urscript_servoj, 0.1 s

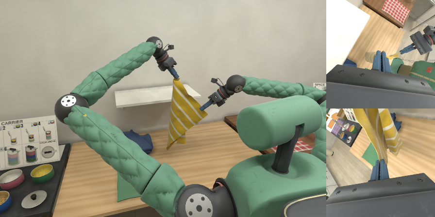R joints 106 44 -77 127 95 -58 47, 597 32 415, 31 66 -69, 74 -62 -26, 2. L joints 127 47 -94 97 133 -77 -15, 728 145 563, 11 -57 -82, -94 -33 11, 2. Torso joints 576. Base. Camera -326 397 850, 90 -15 -41, -17 -98 -2
servoj([1.8568, 0.7633, -1.3483, 2.2252, 1.6587, -1.0205, 0.8224]) # right
rq_move(251) # right
servoj([2.2119, 0.8266, -1.6460, 1.6868, 2.3207, -1.3420, -0.2589]) # left
rq_move(249) # left
set_torso([0.576])
set_base([0.000, 0.000, 0.0000])

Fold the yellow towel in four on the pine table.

servoj([1.8857, 0.7881, -1.3301, 2.2059, 1.8065, -1.0941, 0.8229]) # right
servoj([2.2279, 0.7930, -1.6778, 1.6898, 2.3056, -1.2906, -0.1417]) # left
rq_move(246) # left
